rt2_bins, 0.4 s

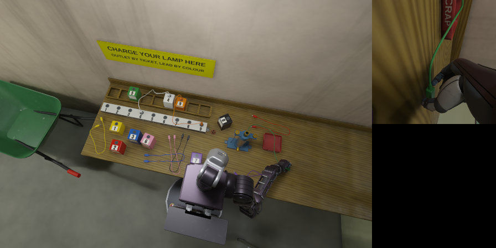R 323 -537 11, -12 -76 -64, 99 -16 0, 17, tips 13 19 105, 12 60 105, 6 36 62, -8 34 56, -18 33 50. Base. Camera -49 38 1387, 36 10 -93, 22 -97 -1

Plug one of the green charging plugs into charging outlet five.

0 128 128 128 128 128 127 224 128 132 128 128 125 128 128 128 128 128 128 128 128 128 128 128 128 128
